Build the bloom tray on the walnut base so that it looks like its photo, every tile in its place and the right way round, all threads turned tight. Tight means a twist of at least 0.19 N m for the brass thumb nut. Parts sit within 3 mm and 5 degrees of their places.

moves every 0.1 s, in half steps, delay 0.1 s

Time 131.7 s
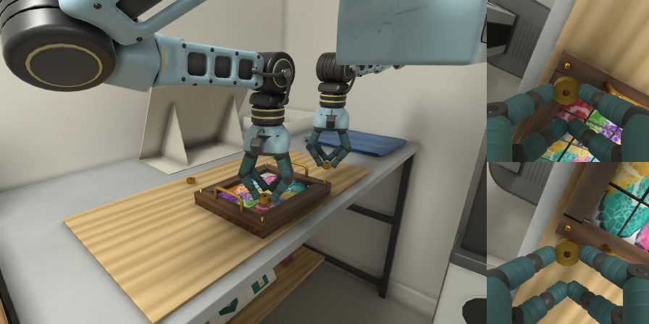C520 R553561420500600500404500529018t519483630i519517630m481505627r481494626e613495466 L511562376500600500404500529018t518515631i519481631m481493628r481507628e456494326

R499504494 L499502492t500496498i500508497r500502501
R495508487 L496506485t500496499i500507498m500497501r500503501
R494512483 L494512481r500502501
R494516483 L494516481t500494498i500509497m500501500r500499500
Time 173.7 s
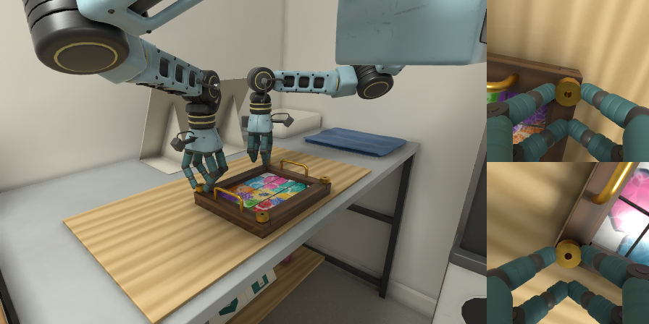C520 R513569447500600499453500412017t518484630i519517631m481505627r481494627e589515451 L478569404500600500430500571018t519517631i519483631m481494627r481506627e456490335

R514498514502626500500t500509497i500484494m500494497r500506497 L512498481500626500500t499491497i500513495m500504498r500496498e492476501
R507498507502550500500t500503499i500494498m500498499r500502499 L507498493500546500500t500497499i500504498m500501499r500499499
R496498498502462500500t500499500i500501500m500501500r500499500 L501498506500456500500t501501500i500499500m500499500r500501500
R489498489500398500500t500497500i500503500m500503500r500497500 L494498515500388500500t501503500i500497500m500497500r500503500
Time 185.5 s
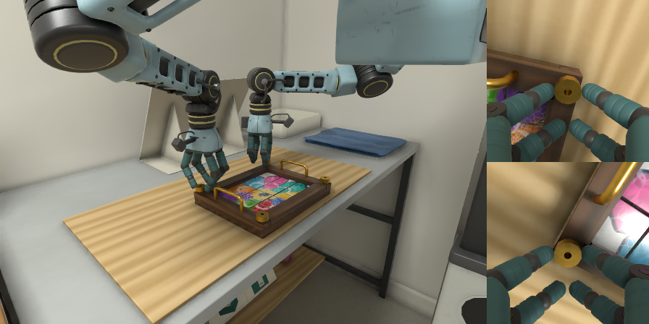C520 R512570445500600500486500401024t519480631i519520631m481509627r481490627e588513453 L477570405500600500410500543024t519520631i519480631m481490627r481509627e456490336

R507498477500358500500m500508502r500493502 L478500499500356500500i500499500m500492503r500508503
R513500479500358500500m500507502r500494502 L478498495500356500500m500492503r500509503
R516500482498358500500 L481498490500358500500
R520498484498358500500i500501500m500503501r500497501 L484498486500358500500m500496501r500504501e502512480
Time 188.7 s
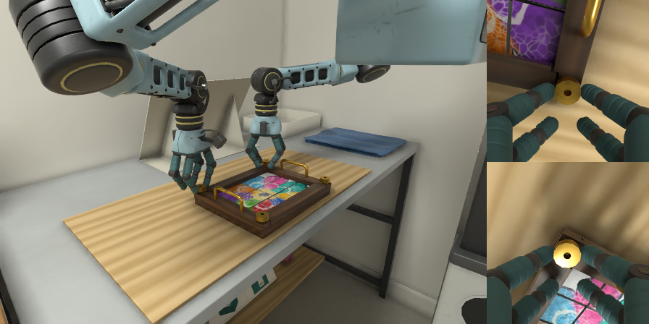C520 R515569440500600500594500465022t518481631i519519631m481516631r481484631e588504460 L472569404500600500439500421022t518519631i519481632m481484631r481516631e457495331

R484500512500636500500t500508497i500487496m500489496r500511496 L521500513500638502500t500489495i500518492m500515493r500485493
R488500517500642500500t500515494i500476490m500479490r500521490e495532473 L523500509500642500500t500482492i500528486m500524487r500476487
R490500519500642500500t500517492i500474487m500477487r500523488 L524498505500642500500t500484493i500525487m500519490r500481490
R496498520500644500500t500514494i500477489m500487493r500513493 L524498499500644500500t500483494i500525488m500513494r500488494
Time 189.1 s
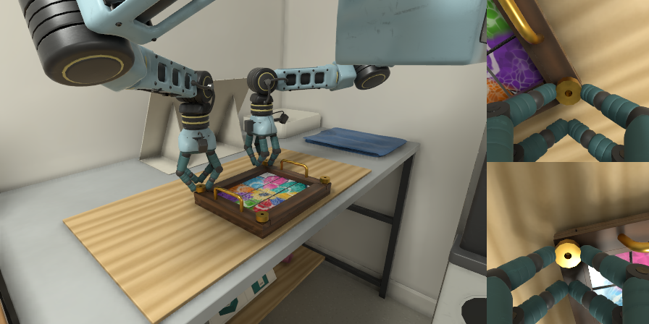C520 R512570442500600500547500412018t518483630i519517631m481506627r481494627e587508457 L474570405500600500402500481018t518517630i519483631m481494626r481505626e457494334

R500498520502644500500t500514495i500478490m500489495r500511495 L523498493500644500500t500484494m500512494
R506498521502642500500i500479491m500491496r500510496 L521498488500642500500e493476509
R510498519502642500500t500513496r500509496 L520498486500642500500i500524489
R514498518500642500500i500480492m500492496r500508496 L516498482500642502500m500511495r500489495
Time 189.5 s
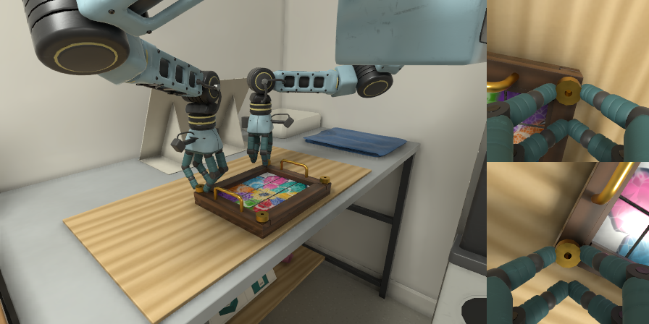C520 R512570446500600500463500407017t518483630i519517631m481506627r481495627e588513453 L478570404500600500422500563018t519517630i519483631m481495627r481506626e456490335

R514498514500628500500t500509497i500485494m500494497r500506497 L512498481500628500500t500489496i500518493m500508496r500492496
R507498505500550500500t500503499i500495498m500498499r500502499 L505498493500548500500t500496499i500506498m500503499r500497499
R496498496502462500500t500499500i500501500m500501500r500499500 L499498506500456500500t500501500i500499500m500499500r500501500
R489498487502398500500t500497500i500503500m500503500r500497500 L492498515500388500500t500503500i500497500m500497500r500503500
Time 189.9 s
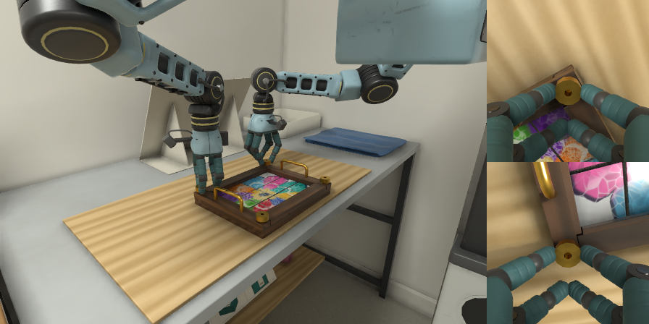C520 R514570448500600500423500437020t518482631i519518631m481507627r481494628e590516450 L480570403500600501461499592020t519518630i519482631m481493627r481507627e455488335

R488498482500374500500t500497500i500503500m500503500r500497500 L488498515500362500500e507516507
R492500479500368500500 L482498512500356500500
R496500479500368500500i500500499 L481498510500356500500t500499500
R503498478500368500500t500501500i500499500m500506502r500494502 L479500504500358500500m500497501r500504501
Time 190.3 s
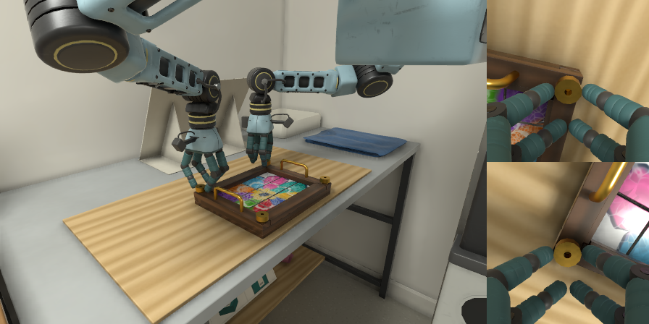C520 R512570445500600500489500401025t518479631i519521631m481510628r481491628e588512454 L477569405500600500405500532024t519520630i519480631m481491627r481509627e456491336

R505498478500368500500t501500500i500499500m500508502r500491502 L480500500500358500500t500499500m500492502r500508502
R511498479498368500500i500500501m500509502r500491502 L479500493500358500500t500501501m500491503r500508503
R512498481498368500500t500499500m500506502r500494502 L481500490502358500500
R516498484500368500500r500496501 L484498486502358500500
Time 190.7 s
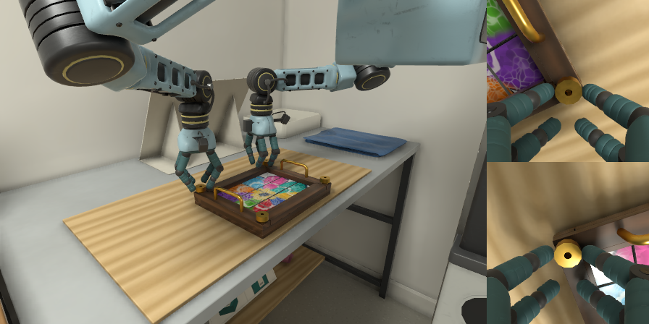C520 R513570442500600500556500417025t519480631i519520631m481517629r481483629e588509457 L473570405500600500409500459024t519520631i519480631m481484629r481516629e457494334

R518500488500376500500m500502501r500497501 L486498482502366500500m500497501r500503501e502512480
R515500492500414500500m500502501 L491498487500404500500m500497501r500503501
R509498495500456500500
hold
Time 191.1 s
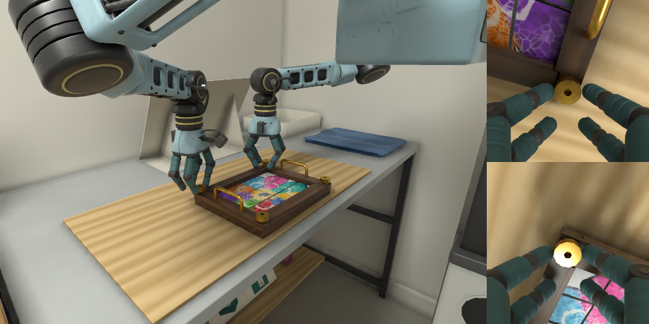C520 R515570440500600500595500468026t518479631i519521631m481520631r481480631e588504460 L471569403500600500458500409025t519521631i519480631m481481631r481519630e458496330

Li500499500r500502500
Lm500499500
R500500500500508500500t500504501i500494500m500495500r500504501 L502500498500508500500t500494500i500505500m500504500r500496500
R494500501500544500500t500504501 L505500505500548500500i500505500r500496500
R487500507500586500500t500505500m500495500r500505500 L511500509500594500500t500498499i500505500m500504500
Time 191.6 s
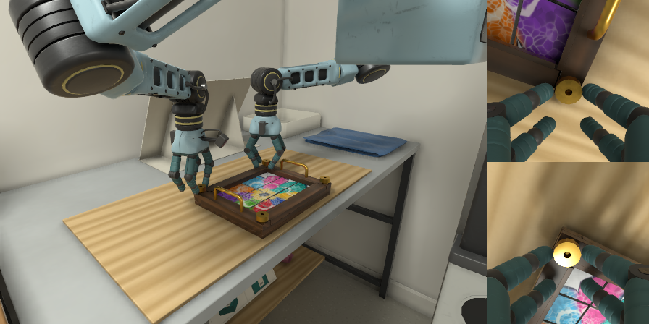C520 R515570440500600500595500470024t518480631i519520631m481520631r481480631e588504460 L471570403500600500460500408024t519520631i519480631m481480631r481520631e458496330

R485500510500618500500t500504498i500492497m500494498r500506498 L516498514500628500500t500495498i500506498m500504499r500496499
R486500514500630500500t500511495i500482492m500485493r500515493 L521498513500640500500t500488495i500517493m500514494r500486494
R490500517500632500500t500513494i500477489m500482491r500518491 L523498509500642500500t500482492i500525488m500522489r500478489
R494498517500632500500t500511495i500480491m500488494r500511494 L524498503500642500500t500483493i500523489m500518491r500483491
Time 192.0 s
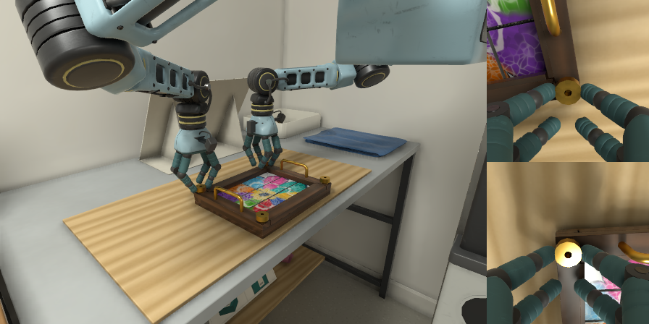C520 R513570442500600500553499415018t518483631i519518631m481508628r481492628e587508457 L473570405500600500408500461018t519517631i519483631m481491628r481510628e457494334

R498498518502632500500t500509496i500482492m500495498r500505498 L525498497500642500500t500485494i500521491m500509496r500492496e494478515
R502498520502632500500m500496498r500504498 L525498493500642500500t500486495i500520491m500507497r500493497e492476513
R506498519502632500500t500511496i500480491m500494497r500506497 L523498489500642500500r500494498
R510496517500632500500t500512495i500479490m500492496r500508496e511528473 L520498484500642500500t500487495i500519492m500506497
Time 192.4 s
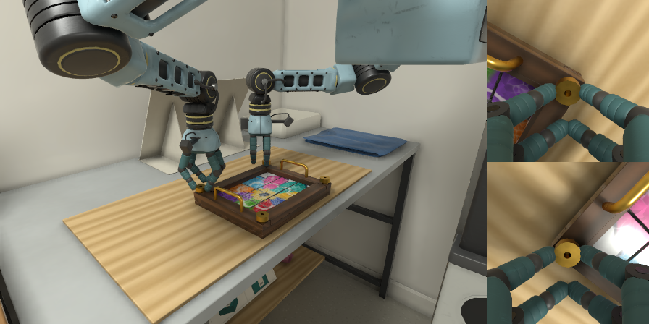C520 R512570445500600500486500401018t518483630i519517631m481506627r481493627e588512454 L477570405500600500406500535018t519517631i519483631m481494627r481506626e456491335

R514496516500632500500t500513495i500478490 L516498480500642500500i500518492
R515498512500616500500t500510497i500483493m500494497r500506497 L512498481500628500500t500490497i500514495m500504498r500496498
R506498503502538500500t500503499i500494498m500498499r500502499 L505496493500548500500t500497499i500505498m500501499r500499499
R497496494502450500500t500499500i500501500m500501500r500499500 L499498506500456500500t500501500i500499500m500499500r500501500
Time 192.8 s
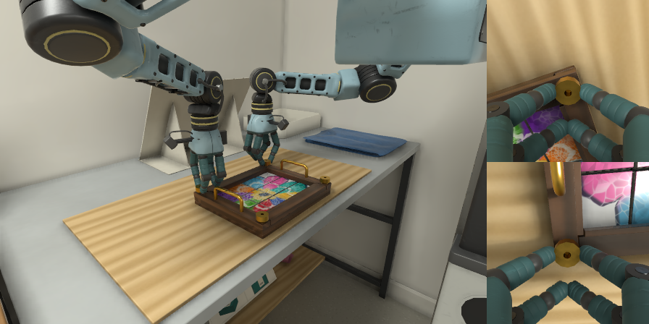C520 R514570448500600499420499439018t518482630i519517631m481506627r481494627e591516450 L480570403500600500464500593018t519517631i519483631m481494627r481506627e455487335

R490498485502386500500t500497500i500503500m500503500r500497500 L492498513500388500500t500503500i500497500m500497500r500503500
R490498481500364500500 L488498515500362500500t500503500i500497500r500503500
R492498479500358500500 L482498512500356500500e506514503
R499498478500358500500 L481500510500356500500i500499500
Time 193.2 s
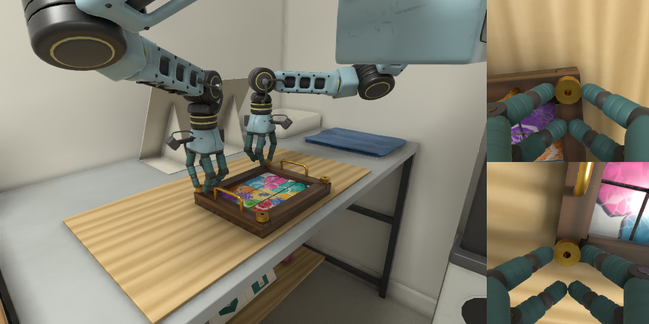C520 R512570446500600500465500406024t518479631i519520631m481508627r481491627e588512453 L478569405500600500421500561025t519521631i519480631m481491627r481509627e456490335

R503498476500358500500t500502500 L479500504500358500500i500501500m500496501r500503501
R507498477500358500500i500501500m500506502r500495502 L480500500500358500500i500501500m500492503r500507503
R513500479500358500500t500501500m500509503r500492503 L479498493500358502500i500500501m500491503r500508503
R516500482500356500500t500499500r500492503 L481498490500356502500i500499500r500507502
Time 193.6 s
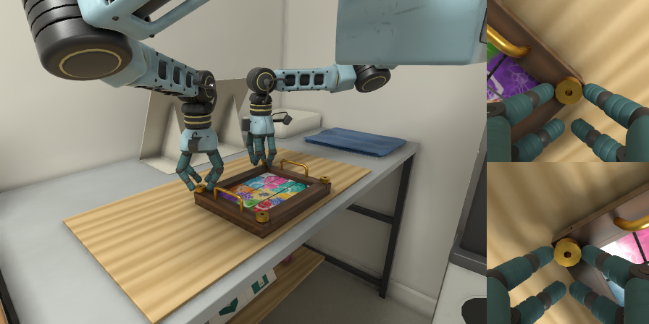C520 R512570442500600500549500413024t518480631i519520631m481511628r481489628e588508457 L474570405500600500402500480025t519521631i519480631m481486628r481514629e457493334

R520498484498356500500 L484498486502356500500m500495502r500505502
R519498490500374498500t500504501i500495500m500500502r500500502 L488500484502374500500t500495500i500505500m500502502r500498502
R509498495500454498500t500504501 L497500494500454500500i500505500m500502501r500498501
R496500502500546500500t500504500i500499500m500498501r500502501 L505500505500546500500t500495500i500505500m500503500r500497500
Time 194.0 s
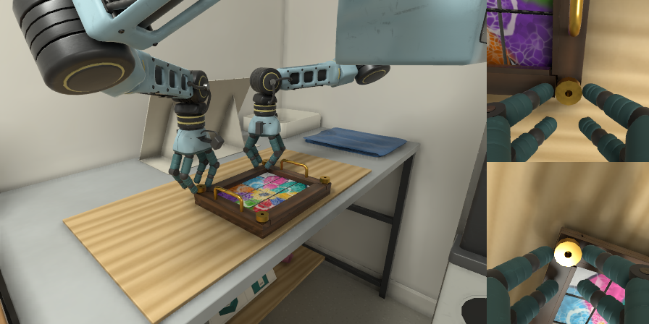C520 R515570440500600500597500475022t518481631i519519631m481517630r481483630e588504461 L472570403500600500447500415022t519519631i519481631m481482631r481518631e458496330

R485500508498612500500t500504498i500493497m500496498r500505498 L515498512500612500500t500497499i500507498m500506498r500494498e495480524
R484500514500636500500t500511495i500482493m500486494r500515494 L519500512500636500500t500489495i500518492m500516493r500484493
R488500517500642500500t500516493i500476489m500480490r500521490 L521498509500642502500t500484493i500525488m500522489r500478489
R492498519500644500500t500513494i500478490m500485492r500515492 L524498505500642502500t500486494i500522490m500515492r500485492
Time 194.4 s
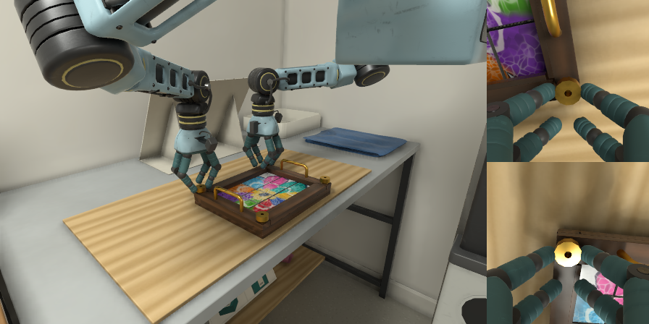C520 R513570441500600500565499424018t518483630i519518631m481508628r481492628e587508457 L474570405500600500408500461019t519517631i519482631m481493628r481508628e457493334

R496498520500644500500t501514495i500477491m500490496r500510495 L524498499500644500500m500510496r500490496
R500498520502644500500t501513495i500479491m500491496r500509496 L525498495500644500500t500487495i500520491m500509496r500491496
R506498521502642500500 L523498489500642500500i500520492m500508497
R510498519502642500500i500480492m500492497r500508497e509530473 L520498484500642500500r500492496
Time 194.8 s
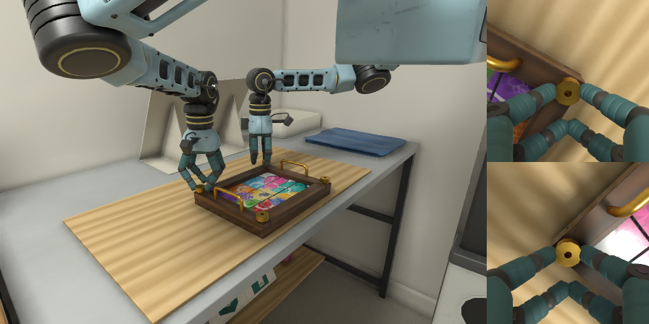C520 R512570445500600499484500401018t519483630i519517631m481506627r481494627e588512454 L477570405500600500411500545018t519517630i519483631m481494627r481506627e456491335

R514498516500642500500t500512496e512532469 L516498482498642500500t499488496i500519493m500507497r500493497e490474503
R517498512500628500500t500509497i500486495m500495498r500505497 L512498481498628500500t500491497i500514495m500506498r500495498
R508498503500548500500t500503499i500495499m500498499r500502499 L507498493500548500500t500497499i500505498m500502499r500498499
R497498494502456500500t500499500i500501500m500501500r500499500 L499498506500456500500t500501500i500499500m500499500r500501500
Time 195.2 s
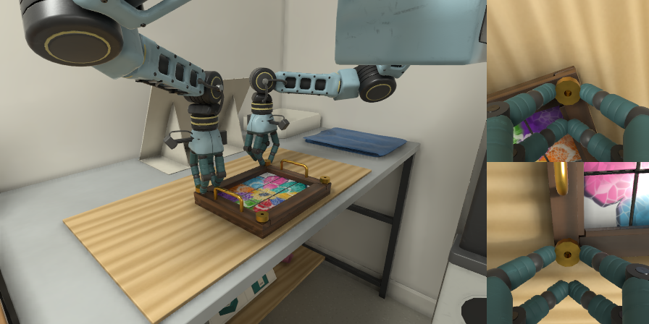C520 R514570448500600499418499443018t519483631i519517631m481506627r481494628e591517449 L480570402500600500470500596019t519517631i519482631m481494628r481506627e455487335

R490498485502388500500t500497500i500503500m500503500r500497500 L492498513500388500500t500503500i500497500m500497500r500503500
R488498480500362500500i500503500m500503500 L488498515500362500500t500503500m500497500
R492498479500358500500 L484498512500356500500
R497498477500358500500i500500499 L481500510502356500500r500501500e506516499
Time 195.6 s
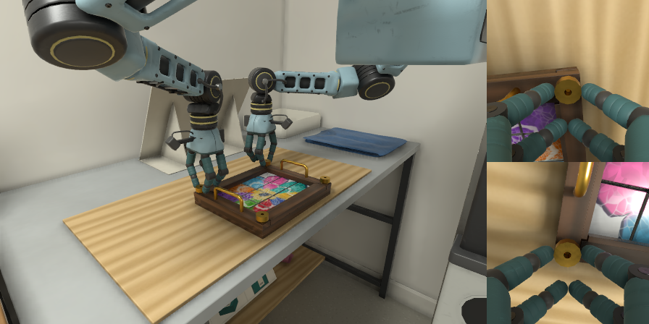C520 R512570446500600500465500406025t519480631i519520631m481509628r481491628e588512453 L478569405500600500421500561025t519521631i519480631m481491628r481509628e456491336

R503498476500358500500m500506502r500493502 L479500504502358500500i500501500
R507498477500356500500i500501500m500508502r500491502 L478498499502358500500t500499500i500501500m500493502r500507502
R513498479500356500500i500501500m500508502r500491502 L479498493500358500500i500499500m500491502r500509502
R518500482500358500500 L481498490500356500500t500500501i500499500m500491502r500509502
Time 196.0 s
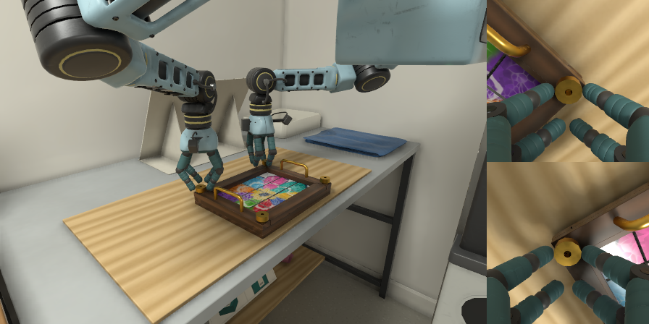C520 R512570442500600500549500413025t519480631i519521631m481515629r481485629e587508457 L474569406500600500402500480024t519521631i519480631m481488629r481512628e457493333

R520498484498358500500m500504501r500496501 L484500486500358500500r500506502
R519500490498374500500t500504500i500496500m500498501r500502501 L488500484500374500500t500496500i500505500m500502501r500499501
R508498497498454500500m500498501r500502501 L497500494500454500500t500494500m500502501r500498501
R496500502500546500500m500497501r500503501 L505498505500544500500i500505500m500503501r500497501e497490512
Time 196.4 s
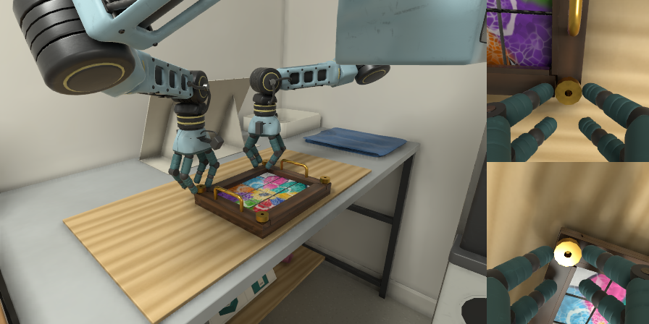C520 R515570440500600500597500475022t519481631i519520631m481518630r481482630e588504461 L471570403500600500447500415022t519519631i519481631m481483630r481518630e458496330

R485498508500612500500t500499500i500500501m500501500r500499500 L515498512500612500500t500496498i500507497m500504498r500495498
R484500512500632500500t500507497i500488496m500489496r500511496 L519500512500632500500t499489495i500518493m500514494r500485494
R488500513500618500500t500515494i500477490m500479490r500521490 L519500508500618500500t499485493i500524489m500519491r500480491
R493500509500596500500t500519492i500471485m500474487r500526487 L516498504500596502500t500486494i500521490m500514493r500486493
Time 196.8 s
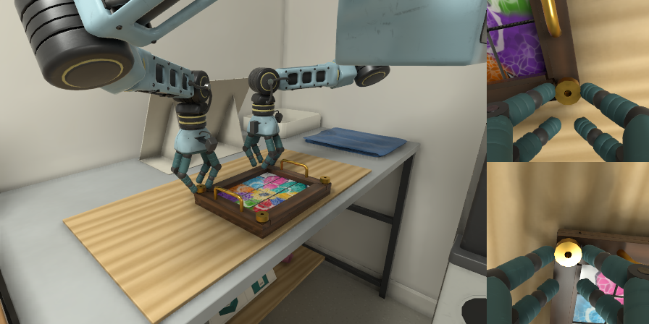C520 R513570441500600499566500425020t518482630i519519631m481512629r481488629e588508458 L474570405500600500409500459019t519517631i519482631m481491628r481508628e457494334

R495498509500580500500t500517493i500473486m500483491r500517491 L514498502500580500500t500485495i500522491m500509496r500492496
R497498510500572500500i500474487m500486493r500514493 L514496502500574500500t500486495i500520492m500508497r500493497
R499498510500570500500t500516494i500476489m500488494r500512494 L514496500500572500500m500507497
R499498510502570500500t500515494m500489494r500511494 L514498500500570500500t499487495i500519492r500494497
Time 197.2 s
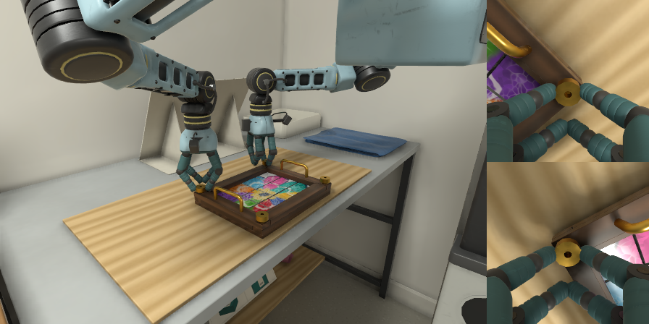C520 R512570443500600499522499402018t519483630i519517630m481505627r481494627e588510456 L476570405500600500400500508019t519517631i519482631m481494627r481506627e457492335

R501498510502572500500t500515495i500477490m500490495r500510495 L514498498500570500500i500518493m500506498r500495498
R503498510500572500500t500514495i500478491 L515498496500570500500t499488496m500505498e495484507
R503498508500570500500i500479491m500491495r500509495 L513496493500572500500i500517493r500496498
R505498509500570500500t500513495m500491496r500509496 L513498491500572500500t500489496i500517494m500504498
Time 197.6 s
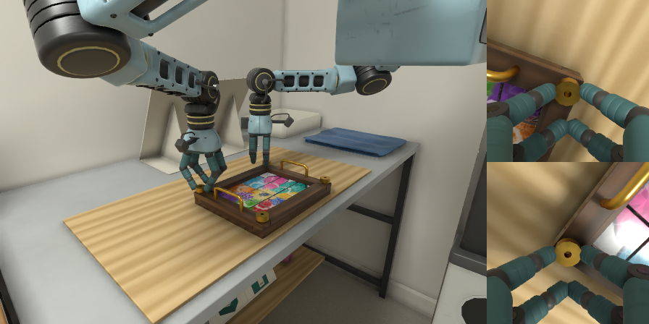C520 R512570445500600500484500401018t519483630i519518631m481506627r481494627e588512454 L477570405500600500410500544018t519517631i519483631m481494627r481506627e456491336

R505498509500570500500t500512496i500480492m500492497r500508497 L511498491500572500500i500515494r500496498
R507498509500572500500m500493497r500507497 L509498489500570500500t500490497m500503499r500497499
R507498507500572500500i500481493 L507498489500570500500t499490497i500514495
R509498507502572500500t500511496i500482493m500494497r500506497 L508498487500570500500m500502499
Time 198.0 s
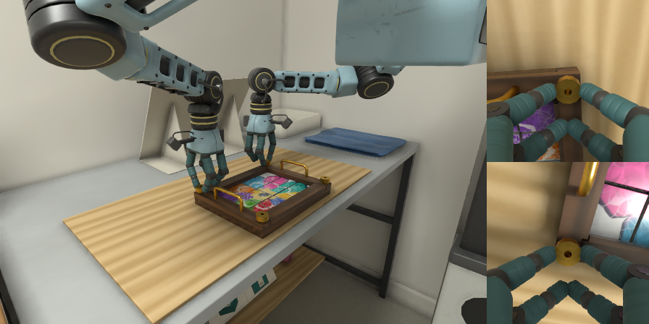C520 R513570447500600499440499420018t519483630i519518631m481506627r481494627e590514452 L479570404500600500442500581018t520517631i519483631m481494627r481507627e455488336

R509498505502570500500i500483493 L506498487500572500500r500498499
R508498503500558500500t500508497i500487495m500496498r500504498 L505498489500560500500t499493498i500510497m500501499
R500498498500502500500t500503499i500496498m500499499r500501499 L502498498500500500500t500497499i500504499m500501500r500499500
R493498491500442500500t500499500i500501500m500501500r500499500 L497498508500436500500t500501500i500499500m500499500r500501500
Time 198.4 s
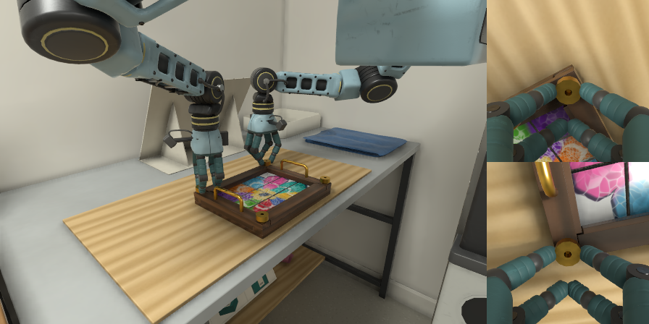C520 R514570448500600500414500449019t519482631i519518631m481506628r481494628e591516450 L480570402500600500476500597019t520518631i519482631m481493628r481507628e455487335

R491498489500420500500t500497500i500503500m500503500r500497500 L495500511500412500500t500503499i500497499m500497500r500503500
R493498491500430500500t500497500i500504500m500503500r500497500 L495500509500426500500t500503500i500496500m500496500r500504500
R497498494500448500500i500503500 L495500505500442500500i500497500m500497500
R499498494500454500500i500501500 L496498504500450500500i500499500m500494501r500506501e502500504
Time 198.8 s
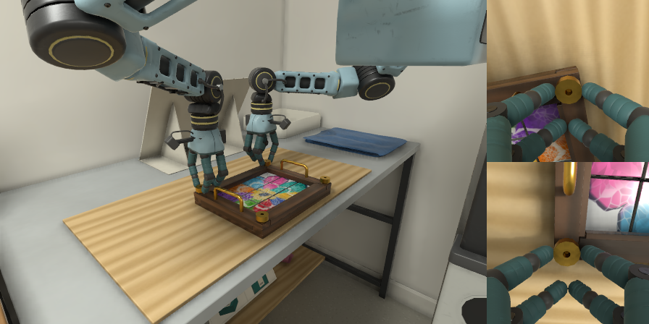C520 R513570447500600500439500421025t519479631i519520631m481509628r481491628e589514452 L479570404500600500440500580024t520520631i519480631m481491628r481509628e456489335

R499500492500456500500t500501500m500507502r500494502 L496498504500452500500t499500500m500492502r500508502
R499500492500456500500t500501500m500509502r500492502 L496498504500454500500m500492503r500508503
R499500492500456500500m500509502r500491502 L496500504500454500500m500494502r500506502
R499498492500456500500m500506502r500494502 L496500502500454500500r500504501
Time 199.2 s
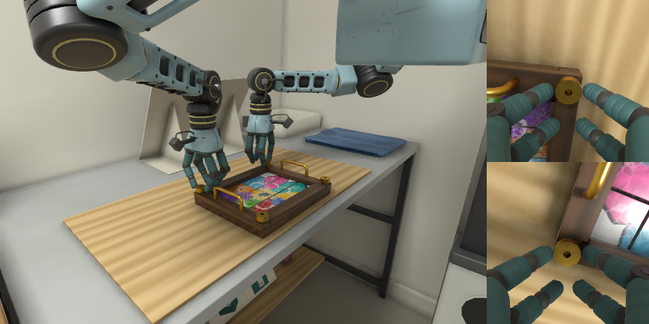C520 R512570446500600500463500407026t519479631i519521631m481514629r481486629e588513453 L478570405500600500419500559026t519521631i519479631m481483629r481516630e456490336

R499498492500456500500 L494498501500452500500m500497501r500503501
R501498492500458500500m500502501r500498501 L494498501502452500500
R501498492500458500500 L494498501502452500500
R501498490500452500500t500499500m500501500r500499500 L494500501500448500500
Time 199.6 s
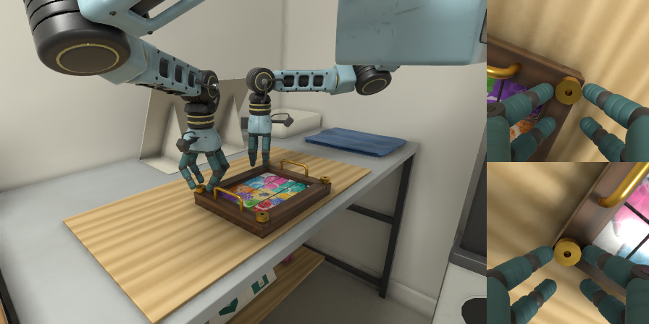C520 R512570445500600500488500401026t519480631i519521631m481520631r481480631e588511455 L477569405500600500406500533026t519521631i519479631m481480631r481520631e456491335

R504500486500426500500r500499500 L488498501500422500500
R504498482500398500500 L484498498500392500500
R508500481500378500500 L481500494500368500500
R512498481500372500500 L481500490500360500500
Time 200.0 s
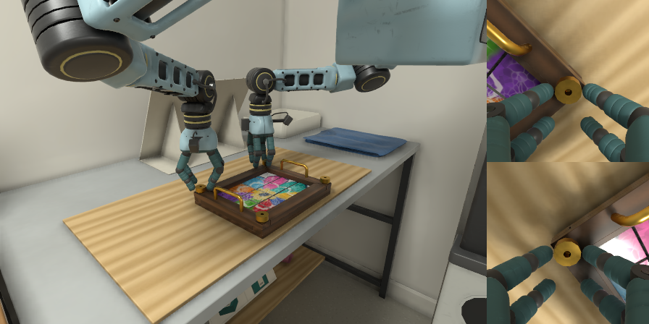C520 R512570443500600500530500405026t519479631i519521631m481521631r481480631e587509456 L475569406500600500401500489026t519521631i519479631m481479631r481521631e457493334

R516498484498368500500 L484500486500358500500e502514480
R518498488498376500500 L486498482500366502500e502510480
R515500494498412500500 L491498487500406502500
R509500495 L497500492500452500500
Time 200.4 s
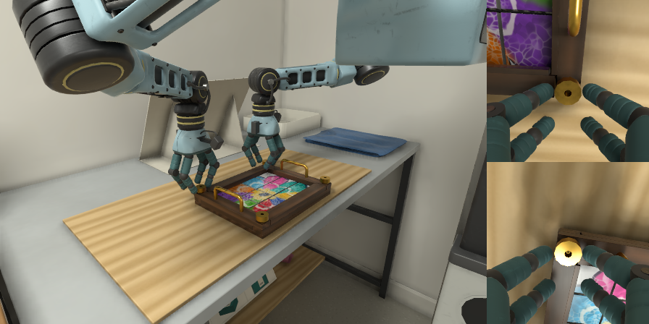C520 R515570440500600500592500460027t519479631i519521631m481521631r481479631e588504460 L471569403500600500449500414026t519521631i519479631m481479631r481521631e458496330

R504498498500486500500 L500500498502484500500
hold
hold
hold
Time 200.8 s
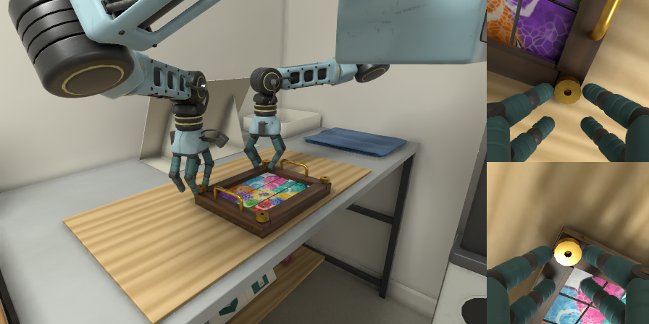C520 R515570440500600500596500472027t519479631i519521631m481521631r481479631e588503461 L471570403500600500461500408026t519521631i519479631m481479631r481521631e458496329

R502500498500502500500t500504500i500496500m500496500r500504500 L502500498500502500500t500495500i500504500m500505500r500495500
R502502498
R502502498500504500500t500504500i500496500m500496500r500504500 L502500498498504500500t500495500i500504500m500505500r500495500
R500500498500504500500t500499500i500501500m500496500r500504500 L502500500500504500500t500499500i500500501
R500500500500512500500t500501500i500499500m500498500r500502500 L502500500500512500500t500490496i500514495m500513495r500487495
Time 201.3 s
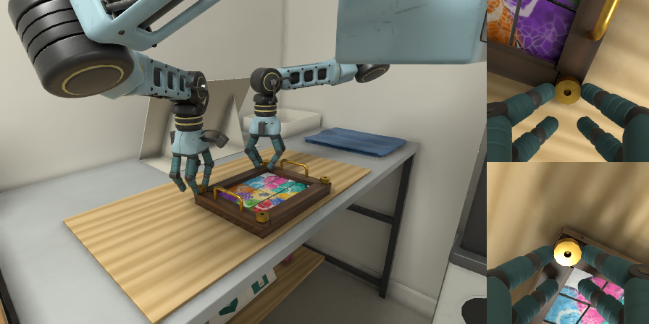C520 R515570440500600500596500470022t519481631i519519631m481517631r481483631e588504461 L471570403500600500460500408021t519518632i519481631m481483631r481517631e458496330

R498500500500518502500t500510497i500485495m500487495r500513495 L504500502500518500500t500482492i500527487m500525487r500475487
R498500502500526502500t500519492i500472487m500475487r500525487 L504498502500526500500t500478489i500533482m500529483r500471483
R498500502500530500500t500525488i500464479m500468480r500532480 L505498505500530500500t500480491i500531484m500519489r500481489
R498498502500532500500t500523488m500477485r500523485 L505498505500532500500t499481491i500529485m500517490r500483490
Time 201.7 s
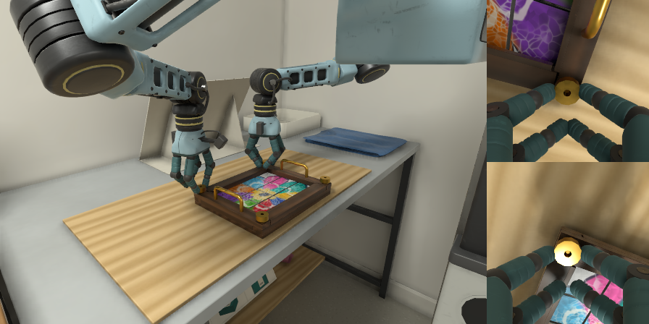C520 R515570440500600500591500459018t519483630i519518631m481505627r481495627e588505460 L471570403500600500450500413017t519516630i519482631m481495627r481505627e458496330

R498498504500532500500t500523489 L506498503500532500500m500516490
R500498504500526500500t500522490i500465480m500478486r500522486 L506498503500526500500t499482492m500516491r500484491
R502498502502518500500 L504498500500520500500
R502498502502512500500 L504498500500514500500
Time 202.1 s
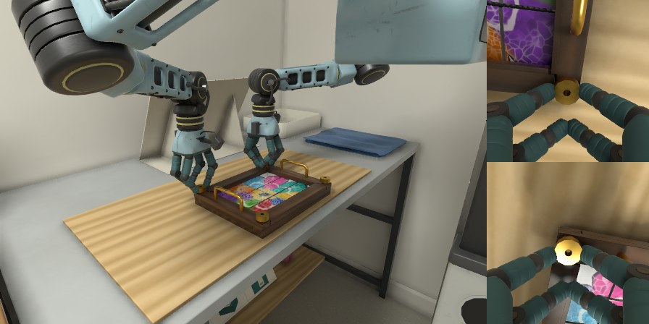C520 R514570440500600499583499444017t518484630i519517630m481505627r481495627e588505459 L472570404500600500436500423018t519516630i519482631m481495627r481505627e458495331

R502498502502510500500 L504498500500512500500
R502498502500510500500 L504498500500512502500
R502498502500512500500 L502498500500512502500
R502498502500512500500i500466481m500479487r500521487 L502498502500512500500
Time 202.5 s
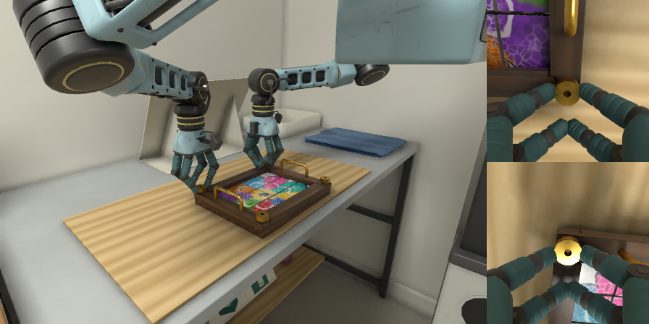C520 R513570440500600499579500439017t518484630i519517630m481505627r481495627e587506459 L472570404500600500431500428018t519516630i519482631m481495627r481505627e458495332

R502498502502510500500 L502498502500512500500
R502498502502510500500 L502498502500512500500
R502498502500510500500 L502498502500512500500
R502498502500512500500 L502498502500510500500
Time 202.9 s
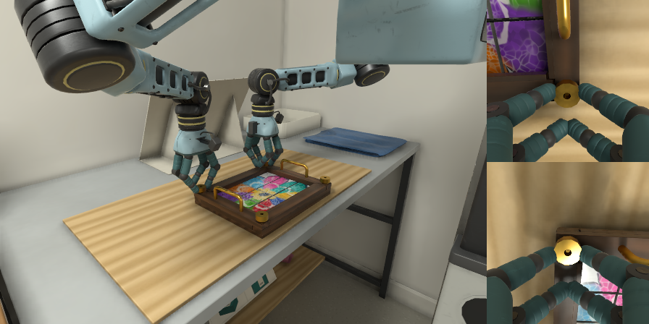C520 R513570440500600500575500434017t518484630i519517630m481505627r481495627e587506459 L472570404500600500426500433017t519516630i519483631m481495627r481505627e458495332

R502498502500512500500 L502496504500512500500
R502498502500522500500t501521490i499467481 L502496504500522500500
R500498504500532500500m500480487 L504498504500532500500
R500498504500538500500t501516494i499475488m500487493r500513493 L506498503500540502500
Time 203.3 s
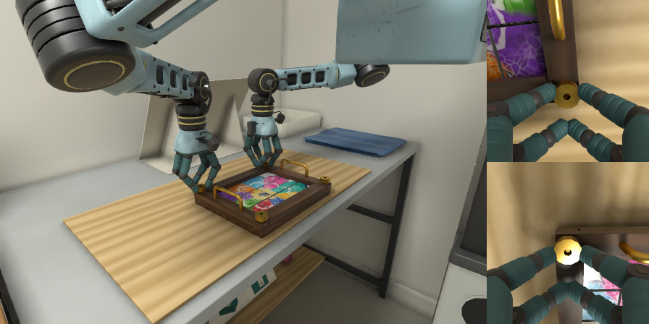C520 R513570441500600499568500427017t518484630i519516630m481505627r481495627e588507458 L473570405500600500420500440016t519515630i519483630m481495627r481505627e458495333

R498498504502540500500t500517493i499473487m500485492r500515492e497514490 L506498503500540502500
R500498502502532500500t500519491i499470484m500482489r500518489 L506498503500534500500
R500498502500524498500t500522490i499468482m500479487r500521487 L504496502500524500500t499484493i501528486
R502498500500518500500t500519492i499471485m500483490r500518490 L504496502500518500500i501528486m500515491
